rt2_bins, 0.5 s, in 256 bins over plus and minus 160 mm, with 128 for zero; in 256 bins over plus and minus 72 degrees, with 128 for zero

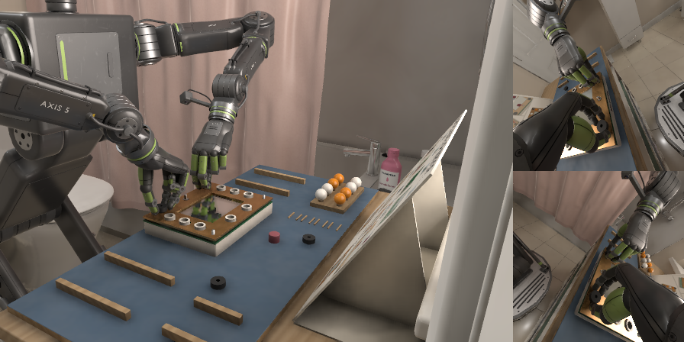R 354 -78 65, -1 -1 -100, 2 100 -1, 20, tips 13 29 124, 23 65 125, 5 62 124, -10 42 56, -22 42 51. L 354 73 65, 1 0 -100, -22 97 -1, 20, tips 20 -29 124, 24 -66 125, 5 -61 124, -10 -43 56, -22 -42 51. Base. Camera 894 -661 423, -46 82 -34, 87 50 3

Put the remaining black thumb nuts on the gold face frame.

0 156 114 148 128 128 138 167 129 124 128 128 131 128 129 134 128 128 127 135 128 127 133 168 122 148 128 128 154 166 124 133 128 128 126 128 128 121 129 128 130 133 128 129 133 128 128 128
